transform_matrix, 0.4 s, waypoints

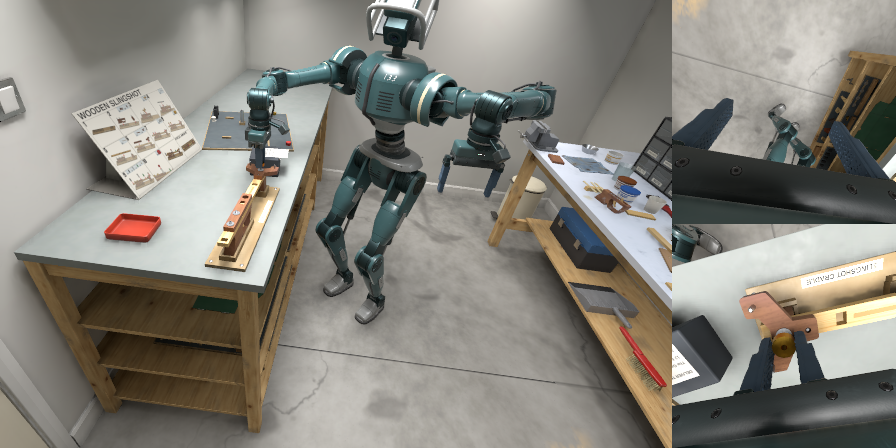R 561 -74 133, 0 1 -100, 74 67 1, 25. L 353 535 268, -1 0 -100, 71 -71 -1, 110. Base. Camera 1158 855 690, -60 -55 -58, -73 68 10
right matrix: -0.674 0.739 0.005 0.561 0.739 0.674 0.007 -0.074 0.002 0.008 -1.000 0.133; gripper: 0.025
left matrix: 0.708 0.706 -0.009 0.353 0.707 -0.708 0.004 0.535 -0.003 -0.009 -1.000 0.268; gripper: 0.110
base: 0.000 0.000 0.000

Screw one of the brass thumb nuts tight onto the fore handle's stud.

right matrix: -0.674 0.739 0.005 0.561 0.739 0.674 0.007 -0.074 0.002 0.008 -1.000 0.126; gripper: 0.013
left matrix: 0.708 0.707 -0.009 0.353 0.707 -0.708 0.005 0.535 -0.003 -0.009 -1.000 0.268
